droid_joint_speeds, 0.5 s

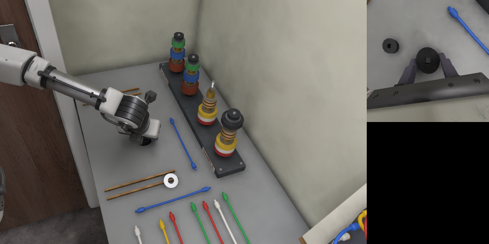R joints -63 93 107 128 -55 -77 80, 692 49 817, 38 19 -90, 46 -89 1, 51. Torso joints 631. Base. Camera 250 -369 1555, 57 36 -74, 61 -79 8

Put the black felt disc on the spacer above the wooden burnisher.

[-0.02, 0.15, -0.19, 0.02, -0.23, 0.06, 0.26, 0.55, 0.002, 0.000, 0.000, 0.000]
